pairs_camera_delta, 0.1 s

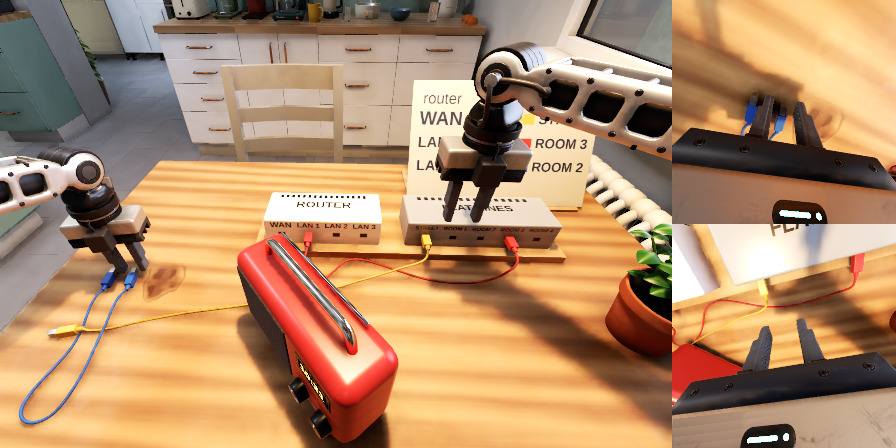R 203 -18 503, -1 76 65, 100 3 -2, 34. L -389 77 596, 0 76 65, 99 -11 12, 28. Base. Camera 1223, 0 -76 -65

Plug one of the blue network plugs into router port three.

R: position x=+0 y=+0 z=+0 rotation rx=+0.1 ry=+0.0 rz=+0.0 | L: position x=+1 y=+6 z=+5 rotation rx=-0.1 ry=-0.1 rz=-0.1 | base forward=+0 left=+0 turn_left=+0.0
